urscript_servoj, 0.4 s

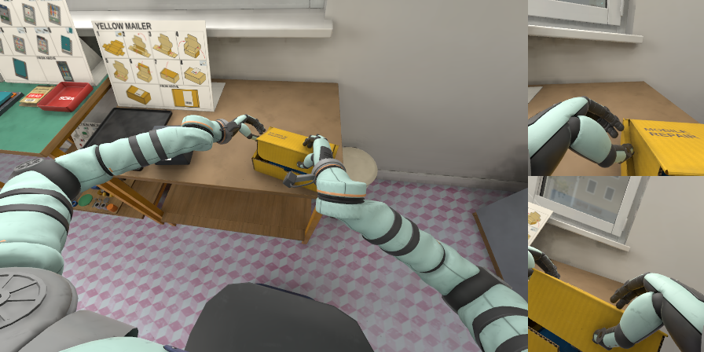R joints 47 24 -48 120 18 -93 113, 522 20 826, 40 44 -81, 92 -17 36, 42, tips 13 11 105, 18 66 106, 3 66 106. L joints 51 63 -51 103 49 -31 102, 600 158 787, 14 -74 -66, -98 -19 0, 21, tips 14 -23 104, 18 -57 105, 4 -56 105. Torso joints 149. Base. Head 14 45. Camera 196 21 1244, 49 17 -85, 24 -97 -6
servoj([0.8239, 0.4131, -0.8401, 2.0860, 0.3151, -1.6237, 1.9709]) # right
rq_move(122) # right
set_thumb([0.013, 0.011, 0.105]) # right
set_index([0.018, 0.066, 0.106]) # right
set_middle([0.003, 0.066, 0.106]) # right
servoj([0.8958, 1.0975, -0.8851, 1.8029, 0.8538, -0.5488, 1.7742]) # left
rq_move(190) # left
set_thumb([0.014, -0.023, 0.104]) # left
set_index([0.018, -0.057, 0.105]) # left
set_middle([0.004, -0.056, 0.105]) # left
set_torso([0.149])
set_base([0.000, 0.000, 0.0000])
set_head([0.2488, 0.7817])

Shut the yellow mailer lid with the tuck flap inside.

servoj([0.8271, 0.4139, -0.8401, 2.0769, 0.3131, -1.6184, 1.9713]) # right
rq_move(173) # right
set_thumb([0.010, 0.018, 0.104]) # right
set_middle([0.003, 0.065, 0.105]) # right
servoj([0.8896, 1.0872, -0.8845, 1.7969, 0.8390, -0.5523, 1.7747]) # left
rq_move(169) # left
set_thumb([0.001, -0.016, 0.104]) # left
set_head([0.2463, 0.7817])
